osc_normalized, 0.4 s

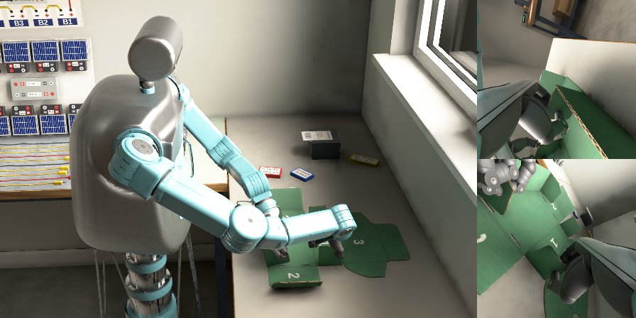R 582 -79 837, 24 1 -97, -11 99 -1, 0, tips 18 38 107, 19 52 108, 6 45 62. L 428 -93 847, 51 3 -86, -1 100 3, 0, tips 21 -37 106, 19 -51 107, 6 -46 62. Base. Camera 349 -1428 1898, -3 88 -48, 100 3 -2

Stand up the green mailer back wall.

[-0.002, 0.002, 0.000, 0.002, 0.002, 0.013, 0.99, 0.000, 0.000, 0.000, 0.001, 0.006, 0.003, 0.000, 0.000, 0.000, -0.237, -0.017, 0.073, -0.024, 0.479, 0.012, 1.00, -0.001, 0.105, 0.066, -0.022, -0.090, 0.071, 0.000, 0.000, 0.000, 0.000, 0.000, 0.000]
